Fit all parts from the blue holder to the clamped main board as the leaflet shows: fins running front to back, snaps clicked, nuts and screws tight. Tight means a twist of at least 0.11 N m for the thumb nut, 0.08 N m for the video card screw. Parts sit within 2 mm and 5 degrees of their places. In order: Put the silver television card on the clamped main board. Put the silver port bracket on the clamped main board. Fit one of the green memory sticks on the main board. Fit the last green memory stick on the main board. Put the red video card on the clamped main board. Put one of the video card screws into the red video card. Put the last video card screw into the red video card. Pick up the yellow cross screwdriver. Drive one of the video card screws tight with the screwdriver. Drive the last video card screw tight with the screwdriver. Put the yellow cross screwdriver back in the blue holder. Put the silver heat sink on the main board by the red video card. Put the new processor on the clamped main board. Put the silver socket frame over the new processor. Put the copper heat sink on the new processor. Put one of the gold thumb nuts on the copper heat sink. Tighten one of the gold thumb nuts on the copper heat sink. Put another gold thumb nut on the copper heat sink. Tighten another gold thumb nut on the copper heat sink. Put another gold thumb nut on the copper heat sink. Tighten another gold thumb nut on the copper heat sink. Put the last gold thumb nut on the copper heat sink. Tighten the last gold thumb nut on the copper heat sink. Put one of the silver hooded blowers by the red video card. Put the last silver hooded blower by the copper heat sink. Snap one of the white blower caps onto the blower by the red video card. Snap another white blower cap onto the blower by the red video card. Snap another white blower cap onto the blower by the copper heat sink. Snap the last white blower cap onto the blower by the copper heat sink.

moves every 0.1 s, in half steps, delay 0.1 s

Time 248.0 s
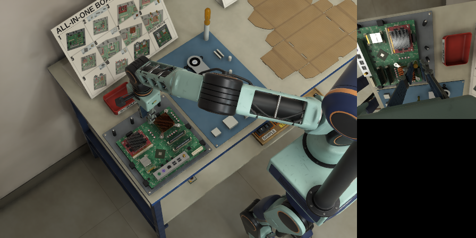C563 R467867439501600500423501564023e519748390

R502500499499392498500
R500498500499394498500
R500500500500392500500e508490527
R500500500500394500500
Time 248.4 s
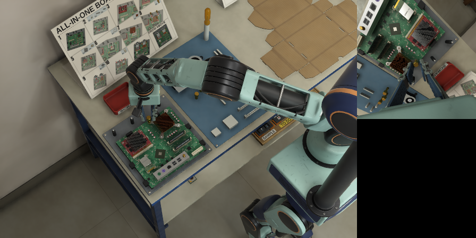C563 R467867440501600500401501488023e521744398

R502500499499394498500
R500500500499392498500
R500500500500392500500
R502500499500394500500
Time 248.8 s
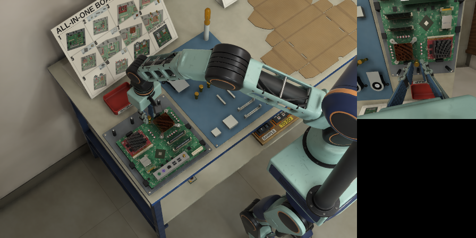C563 R467868440501600500441501419023e523741404

R503500500500396500500
R498500501499396498500
R498500501499392498500
R500500500500392500500
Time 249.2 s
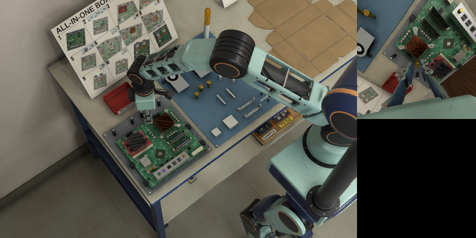C563 R467867440501600500518500402023e526740412

R502500499500394500500e512498529
R502500499499394498500
R499502498499394498500
R500500500498394501500
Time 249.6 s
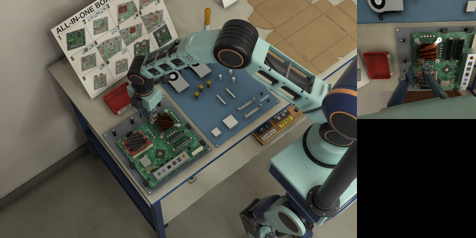C563 R467867440502600501584499446023e529740419

R500500500498394501500
R500500500498394501500e510504530
R500500500500394500500
R502500499500392500500
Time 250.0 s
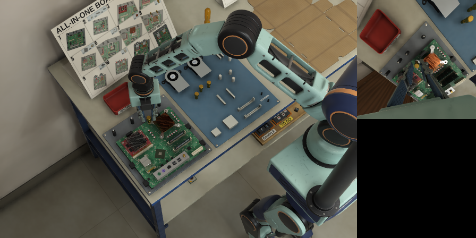C563 R467867440501600500597499524023e532741427

R502502499499392498500
R500502500497396500500
R499500498498400501500
R502500499500438500500
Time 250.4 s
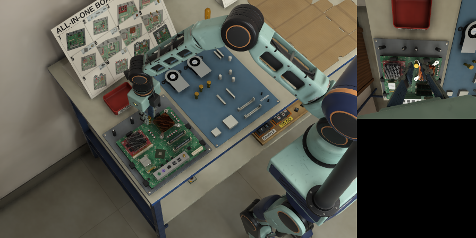C563 R467868440501600500549499587023e534743434

R499500498500478500500
hold
R501500502500502500477
hold
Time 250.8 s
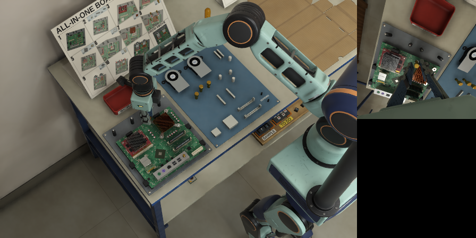C563 R467868440501600501522499597023e535744437

hold
hold
hold
hold
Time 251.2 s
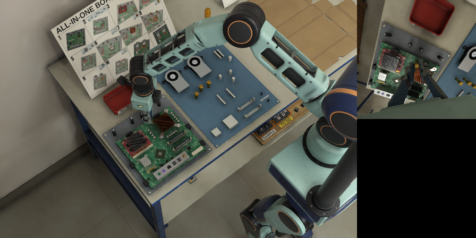C563 R467868440501600501523499597014e535744437

hold
hold
R500500500500544500500
R501500502500590500500
R500500503500606500500
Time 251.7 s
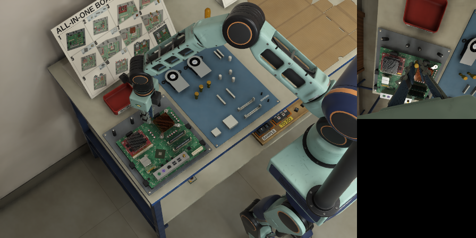C563 R467868440501600500545499589014e535744436

R498500501502606499500e487486460
R500500503502606499500
R500498503503608500500
R500498503503608500500
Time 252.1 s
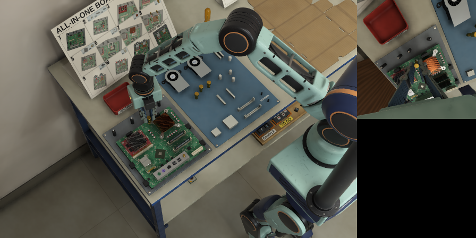C563 R467868440501600499596499528014e532741429

R500498503502606499500
R500498503502604499500
R500498503502606499500
R498498504502606499500
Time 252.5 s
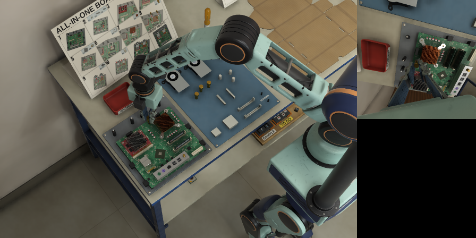C563 R467868439500600500587499450014e530740422

R498498504502608499500
R498498504502608499500e483504455
R498498504502606499500
R498498504503608500500
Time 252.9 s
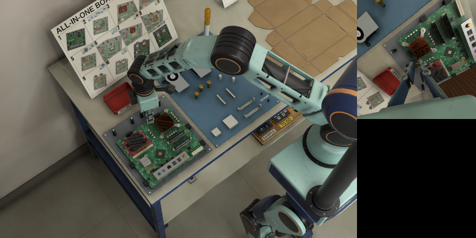C563 R468868439501600499523499403014e527740414

R498498504503608500500
R498498504503606500500
R498498504503608500500
R498498504503606500500
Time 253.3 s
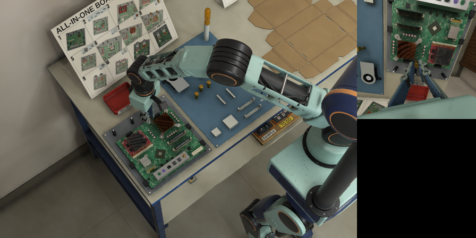C563 R468868439501600499444500417014e524741406

R496498505503608500500
R496496505503608500500
R496496505503608500500e485516458
R496496505503606500500
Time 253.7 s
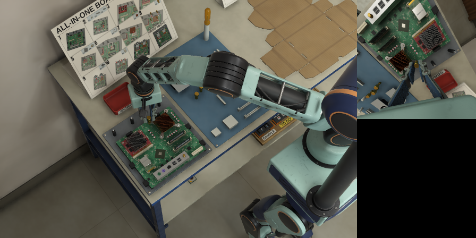C563 R468868439501600499401501485014e522743399

R496496505503606500500
R496496505503606500500
R496496505503608500500
R496496505503606500500
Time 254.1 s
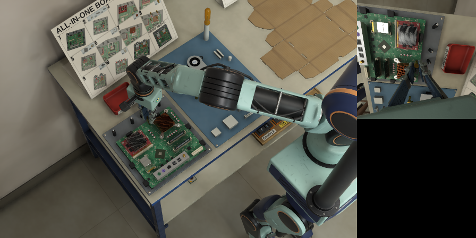C563 R467868439501600499420502561014e519747392

R496496505503608500500e492524463
R496496505504606502500
R496496505504608502500
R496496505503606500500
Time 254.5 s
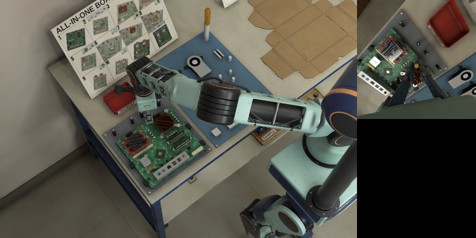C563 R467868439501600499491501600014e517752385

R496496505503598500500
R496496505503560500500
R496496505503512500510
R496496505501458502508e503494500
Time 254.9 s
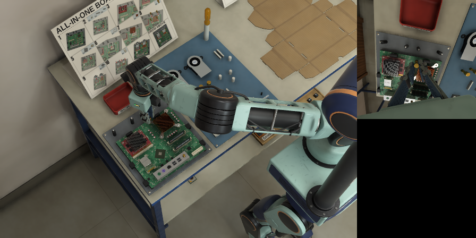C563 R467868439502600499546500589014e516755382

R498496504501414502500
R503502498502396499500
R502502499502394499500
R500500500499392498500
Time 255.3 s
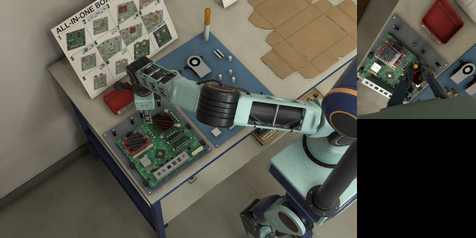C563 R467868440501600501485500599022e517752384

R500500500499392498500
R500500500500392500500
R503500500500392500500e508482524
R500500500499392498500
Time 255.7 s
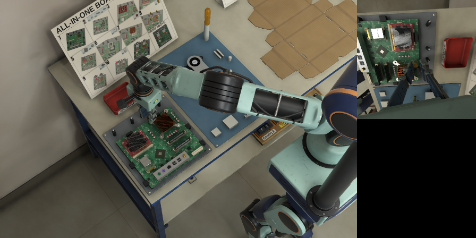C563 R467868440501600501417500556022e519748390

R500500500499394498500
R500498500500394500500
R502500499499394498500
R500500500499394498500
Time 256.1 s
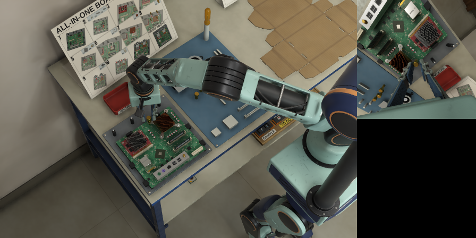C563 R467867440501600501403501477022e521744397

R500500500499396498500
R502500499500394500500
R500500500500394500500e510490530
R500500500499394498500
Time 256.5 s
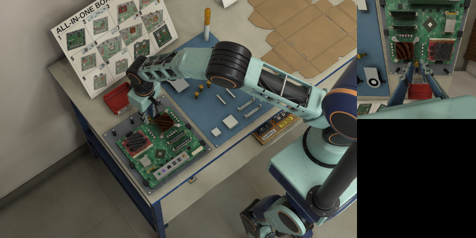C563 R467867440501600501450501414022e524741405

R498500501499394498500
R501500502500394500500
R502500499498392501500
R502500499497394500500e510498530
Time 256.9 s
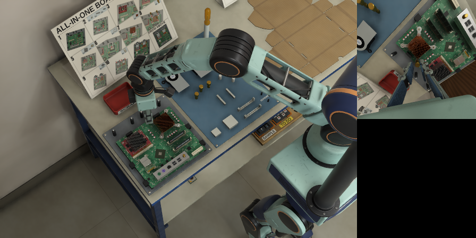C563 R467868440501600501528501404022e526740412

R500500500499394498500
R499500498500392500500
R500500500500392500500
R501500502500396500500
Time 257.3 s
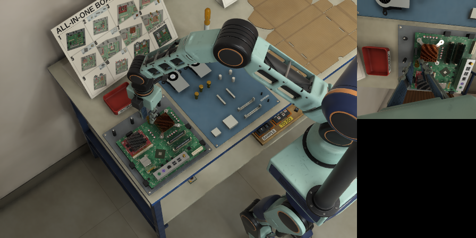C563 R467867440501600500589499455022e529740419

R500502500500394500500
R500500500497394500500
R499500498497394500500
R500500500498392501500
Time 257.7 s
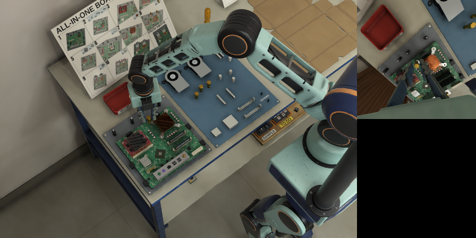C563 R467867440501600500594499534022e531741427

R502502499500392500500
R502500499500394500500e511508524
R500500497498402501500
R502500499498440501500
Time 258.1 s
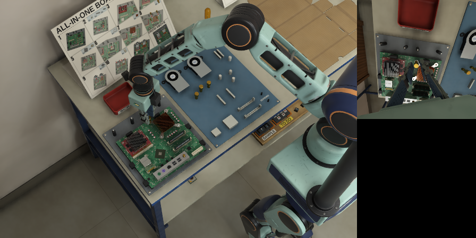C563 R467867440501600501540499592022e534743434

R501500502500480500500
hold
R497500500500500500477
hold
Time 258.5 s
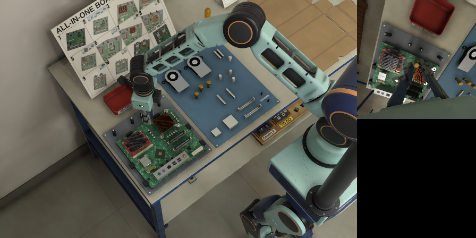C563 R467867440501600500523499597022e535744436

R500500500
hold
hold
hold
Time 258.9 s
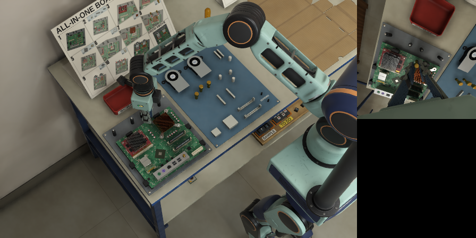C563 R467867440501600500523500597015e535744436

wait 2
R501500502500544500500
R501500502500590500500
R501500502502602499500
R500500500502602499500
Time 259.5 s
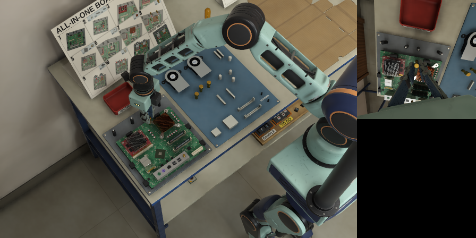C563 R467867440501600500554500584014e534743434

R500500500502604499500
R498500501502604499500
R498500501502606499500
R498500501502604499500e483494458
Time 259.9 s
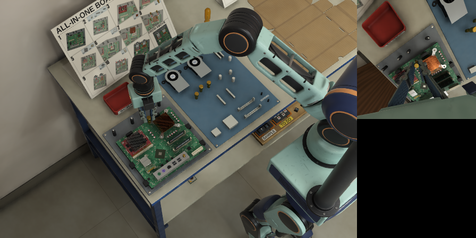C563 R467868440501600500598499521014e532741427

R498500501502602499500
R498500501502602499500
R498500501502602499500
R497500502502604499500
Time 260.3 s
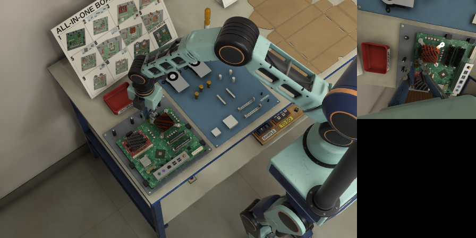C563 R467868439501600500583499445014e529739419

R497498502502602499500
R497498502503602500500
R497498502503604500500
R498498504501606502500e487506460
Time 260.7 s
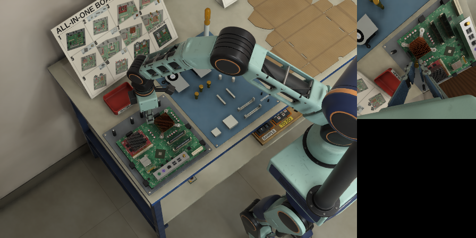C563 R468868439502600500520499402014e526740412

R496498505501602502500
R496498505503604500500
R496498505503604500500
R496498505503602500500
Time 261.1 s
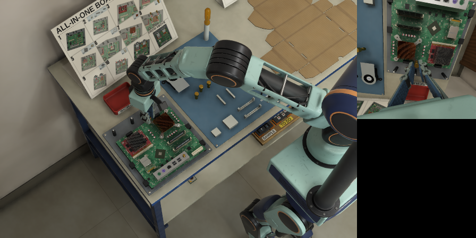C563 R468868439501600499443500418014e523741404

R496498505503604500500
R496498505503606500500
R496498505503604500500
R498498507503604500500
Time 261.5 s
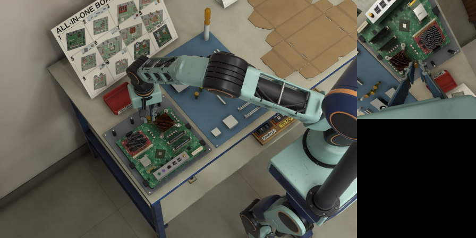C563 R468868439501600499401501483014e521744398

R498498507503604500500e488520461
R498498507503604500500
R496498505504602499500
R496498505504606499500
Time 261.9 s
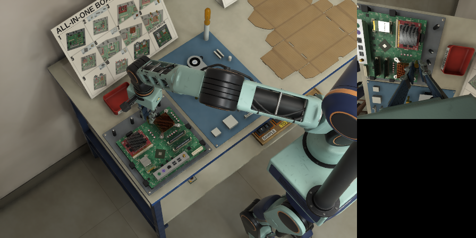C563 R467868439501600499419501558014e519747391

R498498507503606500500
R498496507501602502500
R498496507503586500500
R496496505503572500500e494518476
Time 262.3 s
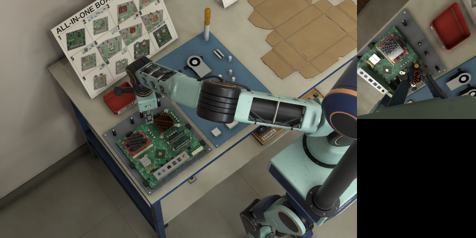C563 R467868439502600499483501599014e517752386

R498496504504552502500
R498496504504534502500
R496496505503518500500
hold
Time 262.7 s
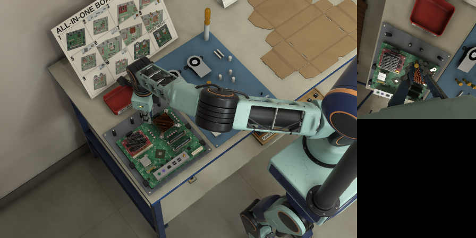C563 R467868439501600500526500597014e517754382

hold
R498496504501520502500
R498496504501542502500
R498496504501548502500
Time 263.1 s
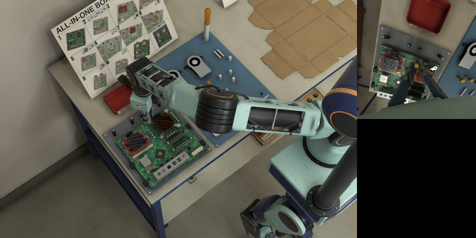C563 R467868439502600500535500594014e516755382

R498496504501544502500
R498496504501528502500
hold
hold
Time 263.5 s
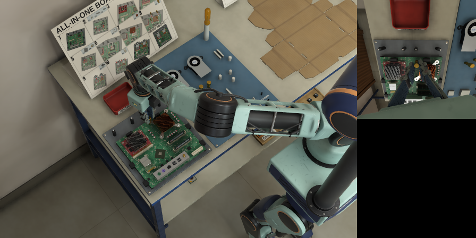C563 R467868439502600500562499579014e516756380

R498496504501504502500
R498496504501508502500
hold
R498496504503496500510
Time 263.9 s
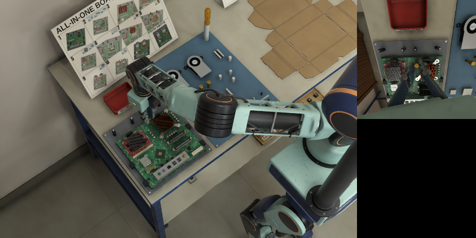C563 R467868439501600500565499576014e516757380

R498496504503468500508
R498496504500438500500e502492509
R500502500499426498500
R502504499500426500500
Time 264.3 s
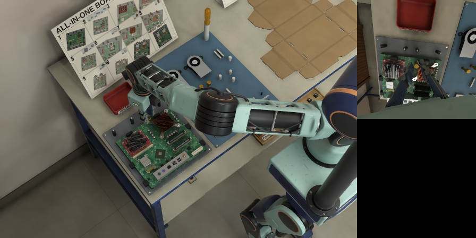C563 R467867440501600500546499589023e516755381

R502500499500426500500
R502500499500428500500
R500500500500454500500
hold
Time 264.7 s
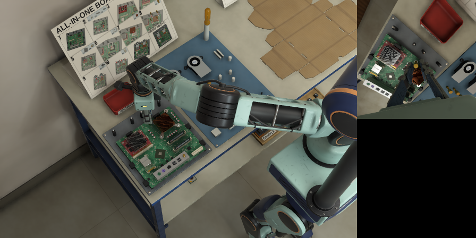C563 R467868440501600500492500600023e517752384

hold
R500500500499500498477
hold
hold
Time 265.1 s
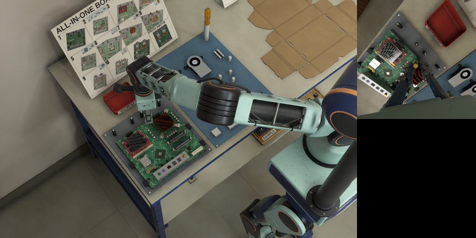C563 R467868439501600500484500599020e517752385

R499498506501502502500
hold
hold
R499498506503520500500
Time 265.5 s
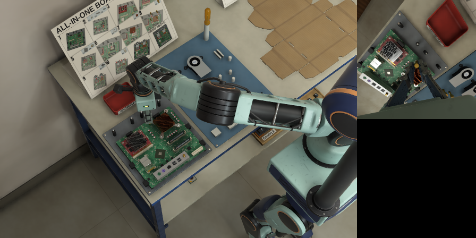C563 R467868439501600499485501599014e517752385

R499498506503538500500
R499498506503544500500
R499498506503544500500
R499498506503528500500
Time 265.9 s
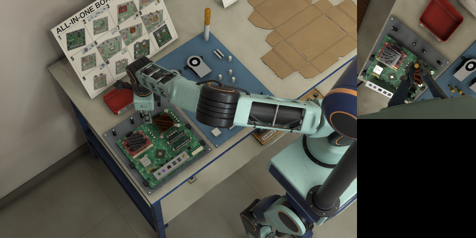C563 R467868439501600499507500600014e517753384

hold
hold
R499498506501522502500e497510490
R499498506501540502500
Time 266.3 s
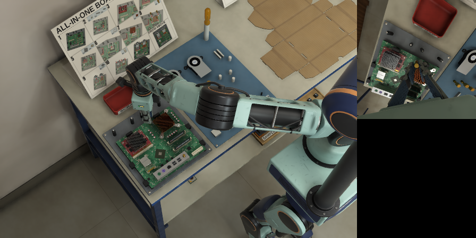C563 R467868439501600500518500598014e517753383

R498498504503546500500
R498498504503544500500
R498498504503528500500
hold
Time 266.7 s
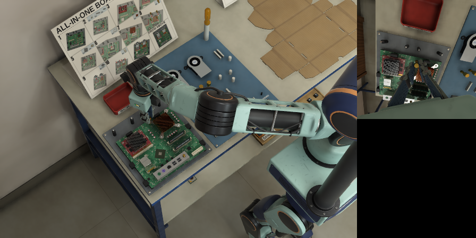C563 R467868439501600500547500589014e516756381

R498498504501504502500
hold
R498498504500502500510
R498498504500502500508
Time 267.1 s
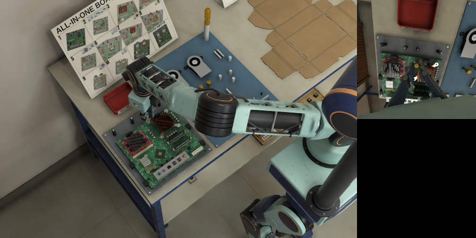C563 R467868439501600500551499586014e516756380

hold
hold
R500498500
R500484500
